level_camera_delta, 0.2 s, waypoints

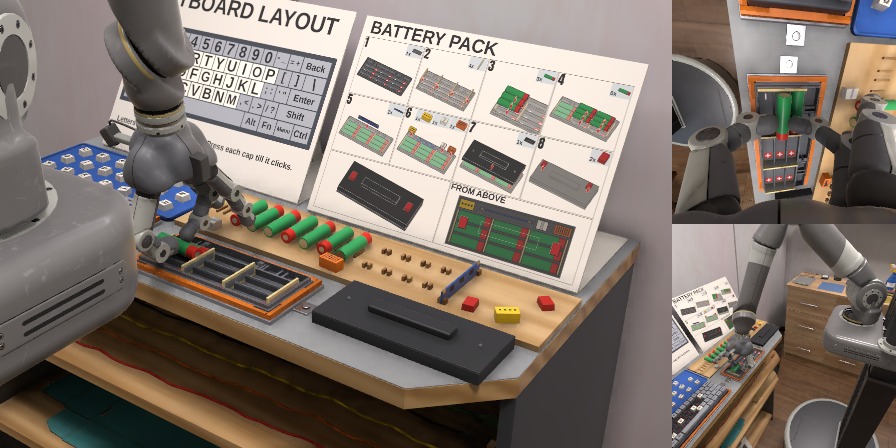R -194 555 1084, 4 99 16, 58 -16 80, 10, tips 0 -18 158, 30 106 171, 0 15 160, -30 100 174. Base. Camera 589, 1 43 90, 100 -2 0

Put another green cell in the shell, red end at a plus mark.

R499506500497500497490t500503498i500503497m500495497r500500500 B500500500
